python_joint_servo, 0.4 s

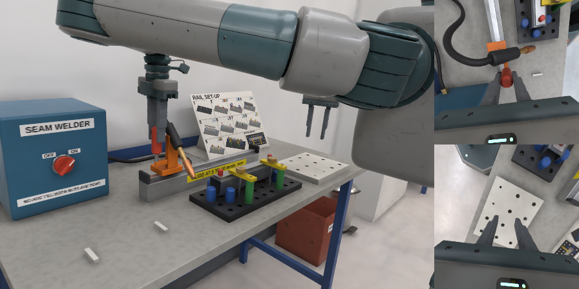R joints 81 74 -83 127 -93 90 125, 450 -396 158, 0 0 -100, 96 30 0, 44. L joints 101 40 -103 99 97 -83 -33, 626 227 201, 0 0 -100, -100 1 0, 30. Torso joints 775. Base. Camera -98 726 444, 67 -69 -28, -71 -71 6
right.servo_j([1.414, 1.300, -1.456, 2.217, -1.629, 1.563, 2.185])
right.gripper.move(0.044)
left.servo_j([1.765, 0.698, -1.803, 1.723, 1.699, -1.444, -0.577])
left.gripper.move(0.030)
torso.move(0.775)
base.move(0.000, 0.000, 0.000)

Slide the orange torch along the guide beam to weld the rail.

right.servo_j([1.413, 1.301, -1.456, 2.216, -1.629, 1.562, 2.184])
left.servo_j([1.763, 0.685, -1.801, 1.720, 1.702, -1.446, -0.568])
left.gripper.move(0.000)
